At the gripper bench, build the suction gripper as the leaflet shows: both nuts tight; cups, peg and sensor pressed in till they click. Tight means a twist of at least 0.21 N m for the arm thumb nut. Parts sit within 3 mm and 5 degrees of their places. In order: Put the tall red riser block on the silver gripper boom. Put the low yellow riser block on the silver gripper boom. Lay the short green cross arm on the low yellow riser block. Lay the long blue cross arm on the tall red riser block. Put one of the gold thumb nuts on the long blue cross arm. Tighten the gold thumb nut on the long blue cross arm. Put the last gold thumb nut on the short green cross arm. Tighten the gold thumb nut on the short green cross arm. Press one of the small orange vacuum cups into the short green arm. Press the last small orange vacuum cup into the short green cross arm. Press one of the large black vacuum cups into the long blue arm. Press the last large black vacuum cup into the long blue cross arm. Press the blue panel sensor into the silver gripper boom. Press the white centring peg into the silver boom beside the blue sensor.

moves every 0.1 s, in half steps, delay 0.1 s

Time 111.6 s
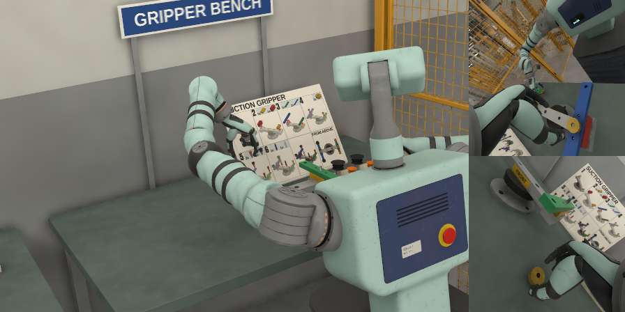C521 R587706673500600500437500578031t513509605i513569605m505537563e673656636 L497653656500600500400500504031t513491604i513430605m506463562e476632591

R500514498
R500502498
hold
hold
Rt500503500i500497500
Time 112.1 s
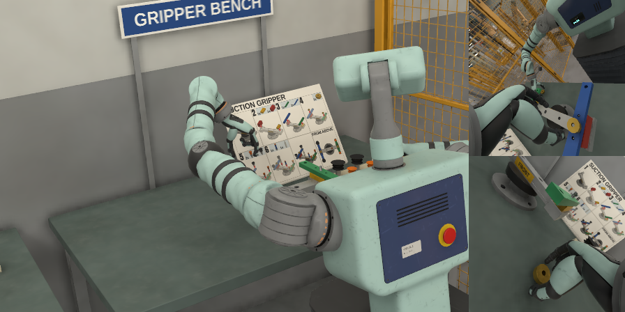C521 R586708673500600500437500578031t513509605i513569605m505537563e673658636 L497653656500600500400500504031t513491604i513430605m506463562e476632591

Rt500509500i500492500
Rt500512500i500488500
Rt500511500i500488500
Rt500511500i500491500
Rt500502499i500497499m500500499
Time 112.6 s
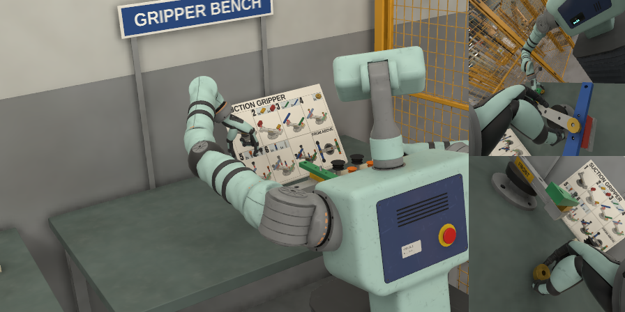C521 R586708673500600500437500578016t513519605i513559606m505537563e673658636 L497653656500600500400500504031t513491604i513430605m506463562e476632591

Rt500507497i501492497m500500497
R500498498t501512496i502487496
Rm500500497
Rt501514497i501487497m500500497
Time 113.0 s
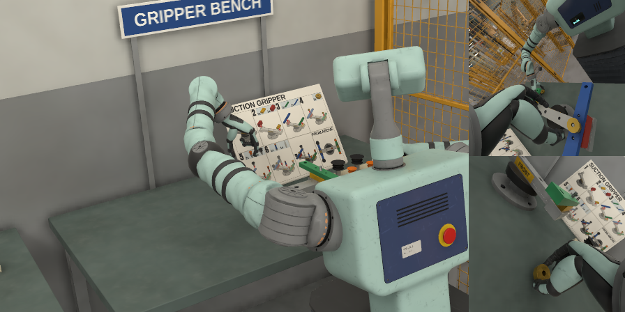C521 R586708673500600500437500578015t513520604i513557605m505537560e673658636 L497653656500600500400500504031t513491604i513430605m506463562e476632591

hold
Rm500500497
Rt501513497i502487496
R500494498
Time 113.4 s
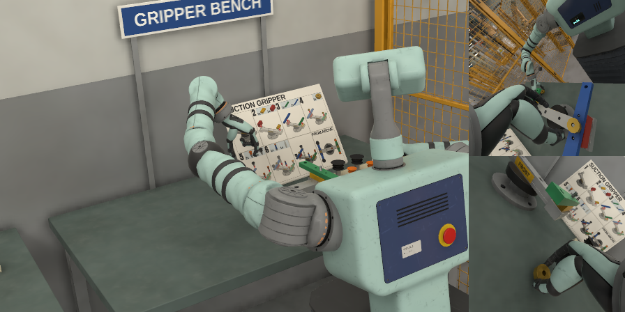C521 R586708673500600500437500578014t513520604i512557605m505537557e673658636 L497653656500600500400500504031t513491604i513430605m506463562e476632591

R500474498m500500498
R497450497
R488428501
R475412507m500501498
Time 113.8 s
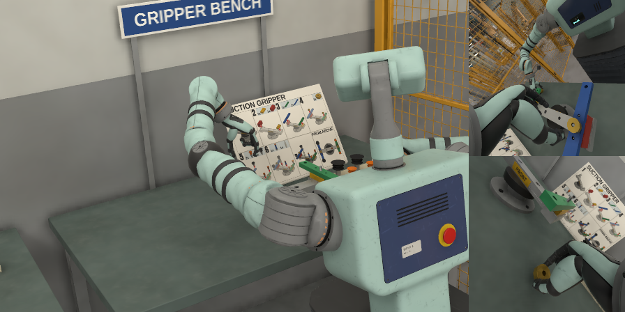C521 R586701674500600500437500578014t513520604i512557605m505537555e673653638 L497653656500600500400500504031t513491604i513430605m506463562e476632591

R458410515
R443414522e445474549
R434418526502500502500e435464551
R428428528e428464548
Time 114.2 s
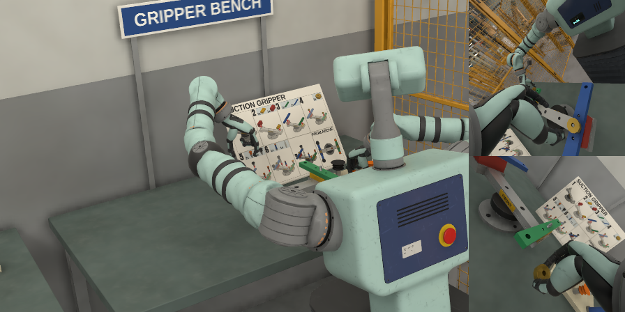C521 R578684677500600500437500578015t513520604i512557605m505538553e665648644 L497653656500600500400500504031t513491604i513430605m506463562e476632591

R423452531e420476546
R419478532e419480540
R432492525e433484529
R453494518504500501500e451488519
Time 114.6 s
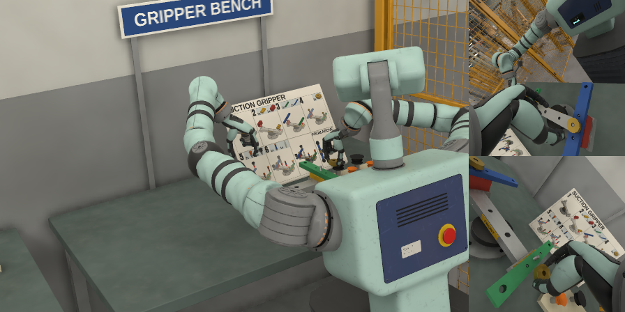C521 R559674685500600500437500578015t513520604i512557605m505538553e645640655 L497653656500600500400500504031t513491604i513430605m506463562e476632590

R475498509e473496510
hold
hold
R501496496
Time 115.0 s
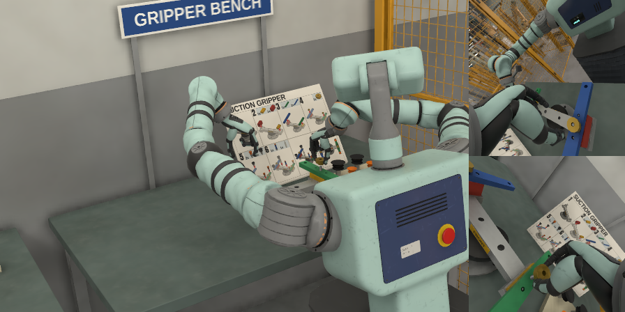C521 R554674687500600502437499578015t513520604i512557605m505538553e642639656 L497653656500600500400500504031t513491604i513430605m506463562e476632590

hold
hold
hold
hold
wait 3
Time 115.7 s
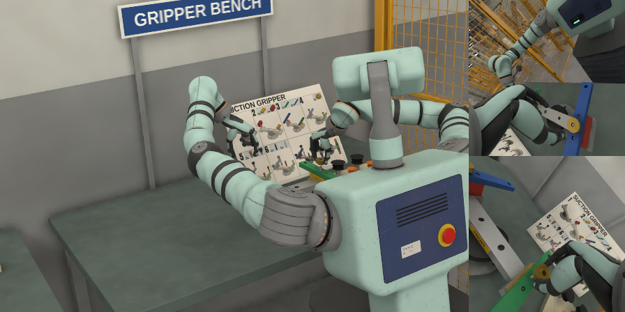C521 R554674687500600502437498578015t513520604i512557605m505538553e642639656 L497653656500600500400500504031t513491604i513430605m506463562e476632590

hold
R500498498498500498500
R498498498497500497500
R497500497
R499502496
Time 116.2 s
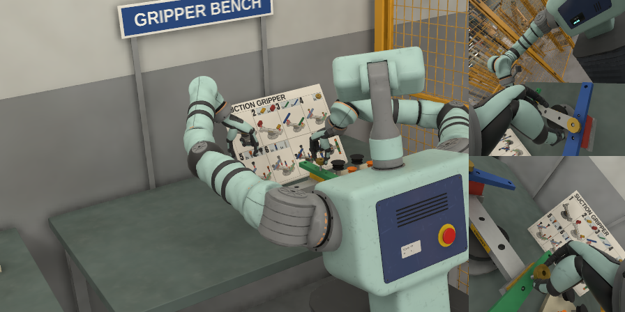C521 R554675687501600501437500578015t513520604i512557605m505538553e641639656 L497653656500600500400500504031t513491604i513430605m506463562e476632590

R499504496
R500504498
R500502498
R502502498
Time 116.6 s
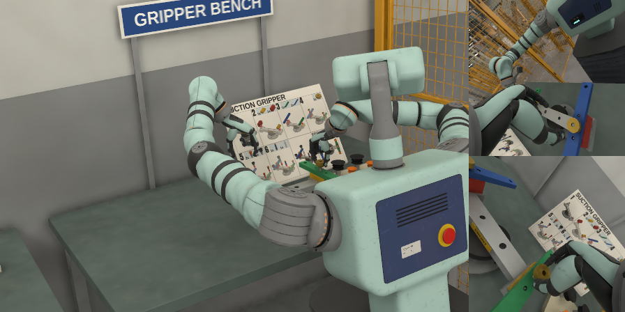C521 R554676687501600500437500578015t513520604i512557605m505538553e641639656 L497653656500600500400500504031t513491604i513430605m506463562e476632590

R501504496
R499506496
R499506496
hold
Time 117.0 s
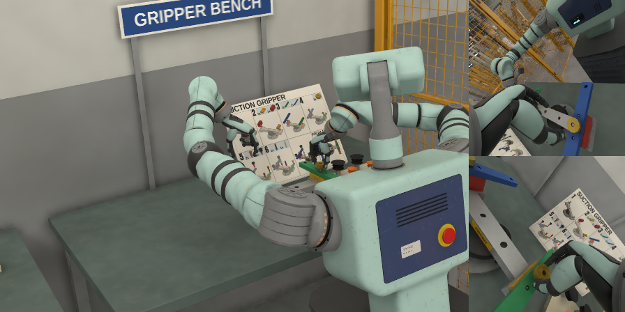C521 R554678687501600501437500578015t513520604i512558605m505538553e642640656 L497653656500600500400500504031t513491604i513430605m506463562e476632590

R501500496
hold
R500496498
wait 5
R501496496500538500500
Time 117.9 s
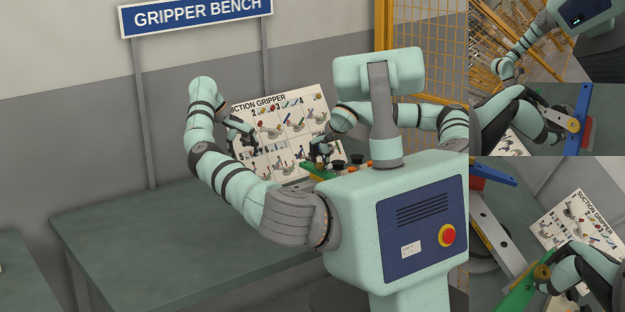C521 R554678687501600501437500578015t513521604i512558605m505538553e641640656 L497653656500600500400500504031t513491604i513430605m506463562e476632590

R501498496500578500500
R499498496500590500500e439460513
R499496496502590500500e424432508
R499496496502592500500e416426501
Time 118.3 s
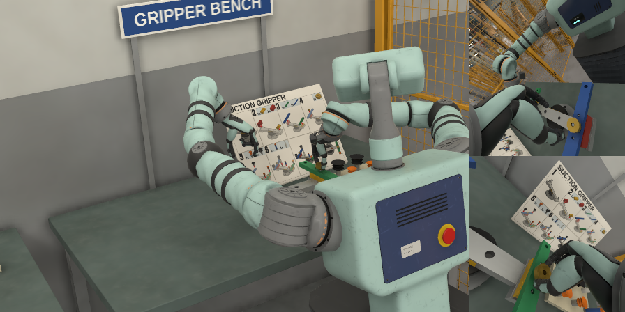C521 R554678687501600499478501598014t512521604i513558605m505538553e634635658 L497653656500600500400500504031t513491604i513430605m506463562e476632591

R501496496502592500500e409432495
R501496496502592498500e407436487
R501496496502592498500
R501494496502592500500
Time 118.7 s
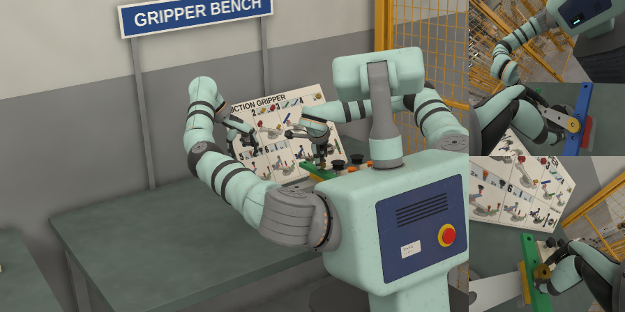C521 R554678687501600500546500589014t512521604i513558605m505538553e616620657 L497653656500600500400500504031t513491604i513430605m506463562e476632591

R501496496502592500500
R501496496502590500500e425498483
R501496494502584500500
R499494494502552500500
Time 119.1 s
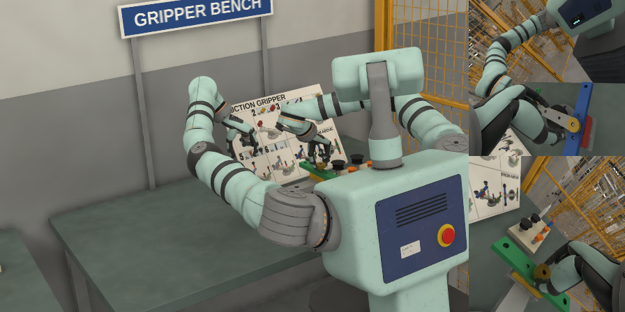C521 R554678687501600500592499538014t513521604i513558605m505538553e600618654 L497653656500600500400500504031t513491604i513430605m506463562e475632590

R499496496502518500500
R501496494
hold
Rt500509498i501489498
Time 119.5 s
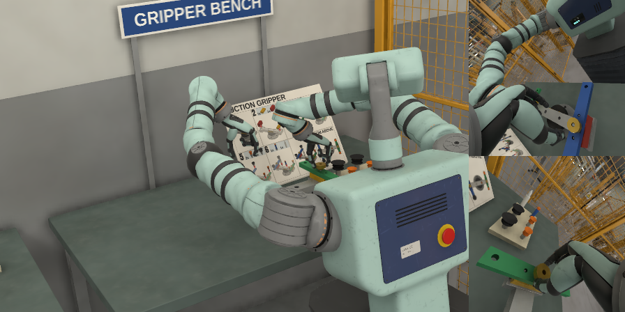C521 R554678687501600501599499515014t513521604i513558605m505538553e595619652 L497653656500600500400500504031t513491604i513430605m506463562e475632590

Rt500503499i501496499
Rt500499500i500501500
Rt500499500
Rt500498500i500501500
Rt499497500i500502500
Rt500494500i500505500m500500501
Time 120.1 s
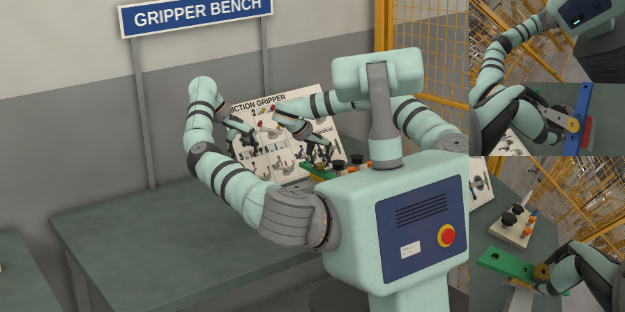C521 R553678687501600501599499515018t513519604i513561605m505538553e595619652 L497653655500600500400500504031t513491604i513430605m506463562e475632590

Rt500492500i500509500m500499505
Rt500493500i500506500m500498506
Rm500499506
Rm500500505
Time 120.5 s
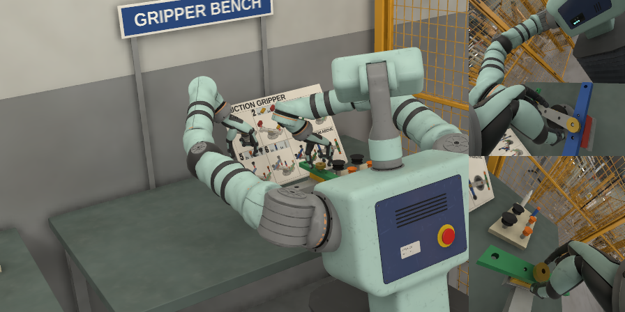C521 R553678687501600501599499515028t513512604i513568605m505537557e595619652 L497653656500600500400500504031t513491604i513430605m506463562e475632590

hold
hold
hold
R502498498500498500500
R502498498500484500500
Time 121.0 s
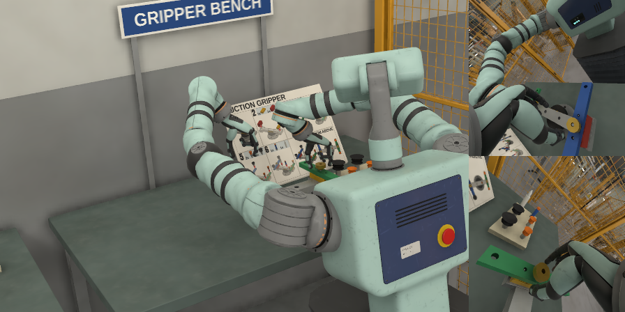C521 R553678687501600501599499515030t513510604i513569605m505537562e595619652 L497653655500600500400500504031t513491604i513430605m506463562e475632590

R502496498500464500500
R502496498498440500500
R502496498498422500500
R502496498500416500500
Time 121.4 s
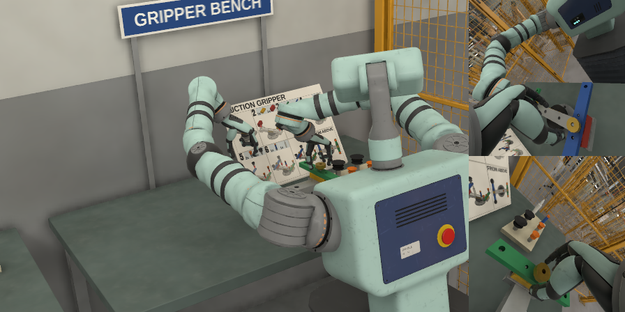C521 R553678687501600500591499542030t513510604i513569605m505537562e600617653 L497653656500600500400500504031t513491604i513430605m506463562e475632590

R502496498500414500500e562500511
R502498498498414500500
R502498498498414500500
R502498498498414500500
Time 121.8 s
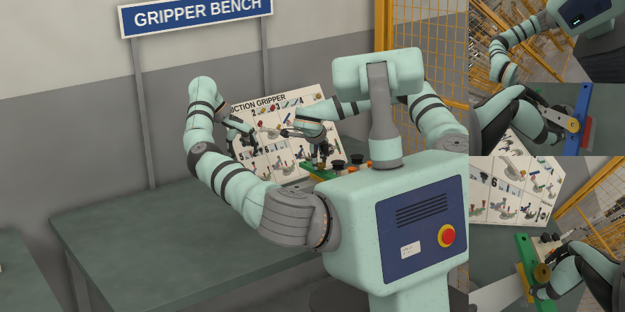C521 R553678687501600501545499589030t513510604i513569605m505537562e614615655 L497653655500600500400500504031t513491604i513430605m506463562e475632590

R502496498498412500500
R502496500498414500500
R502496500498414500500
R502498498498414500500
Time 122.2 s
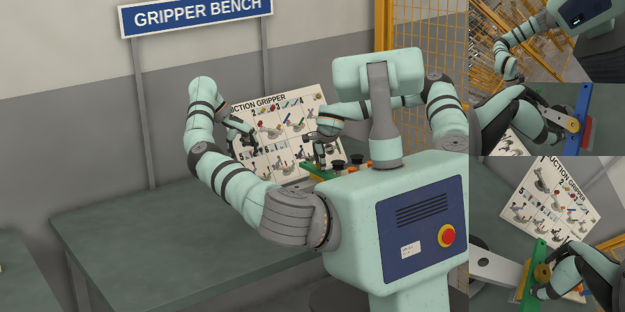C521 R553678687502600500479500598030t513510604i513569605m505537562e631617655 L497653655500600500400500504031t513491604i513430605m506463562e475632590

R502498498498420502500
R508496498499452504500
R515496495497484505500
R529498492
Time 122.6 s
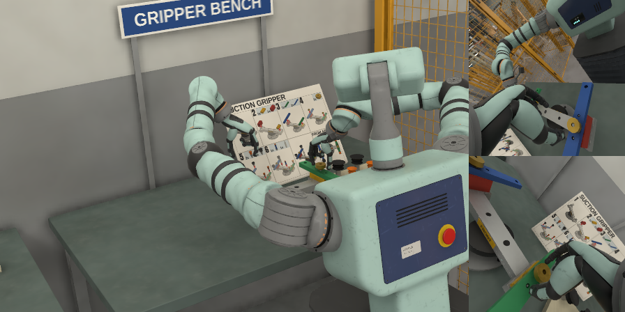C521 R554678687501600501431500573030t513510604i513569605m505537562e642621653 L497653656500600500400500504031t513491604i513430605m506463562e475632591

R543498491
R541496483
R531498473i500493500
R510498463i501491500
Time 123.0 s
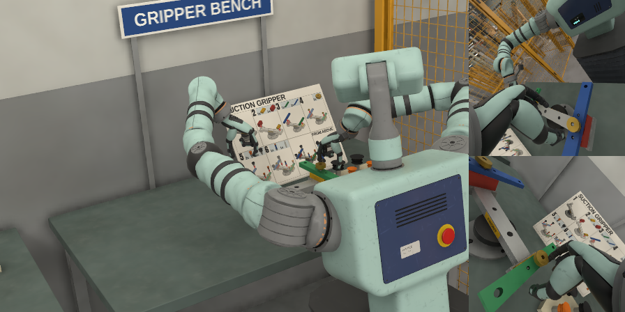C521 R562678685500600500430500572033t513510604i512575605m505537562e650621650 L497653656500600500400500504031t513491604i513430605m506463562e475632590

R491496459i502491500
R471496467500500498500
R460498484
R464500504i501502500
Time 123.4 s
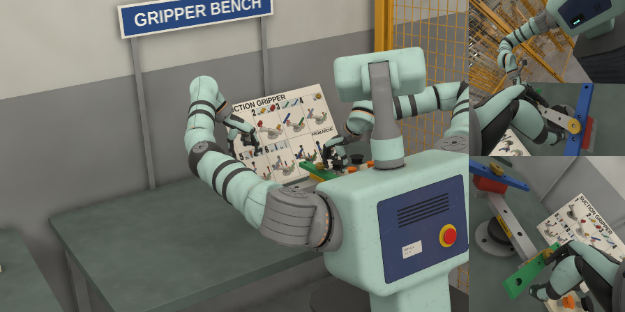C521 R561678678500600500431500572028t513510604i513565605m505537562e650620650 L497653655500600500400500504031t513491604i513430605m506463562e475632590

R476500522i500505501
R495498532i500506501
R511498534i499509501
R529498533i497511500
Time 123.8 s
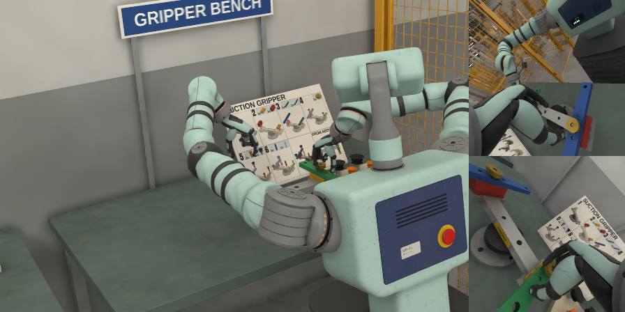C521 R555678680500600499430501571026t513510604i516561605m505537562e645621653 L497653655500600500400500504031t513491604i513430605m506463562e476632591

R544500525i495507499
R545500501i495498499
R536498476i497493500
R512496463i499492501
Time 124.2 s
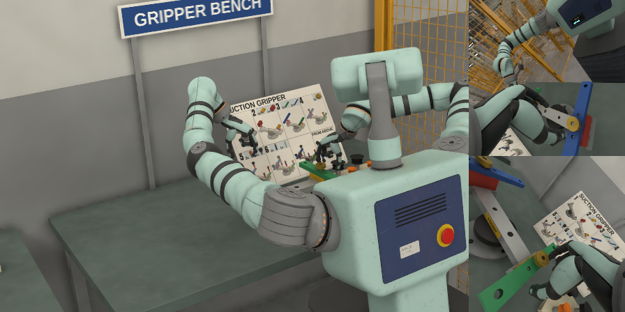C521 R562679685500600499430501572034t513510604i512577605m505537562e650621651 L497654656500600500400500504031t513491604i513430605m506463562e476632591

R489496459i500493501
R471496469i501495500
R460498484i501498500
R462500504
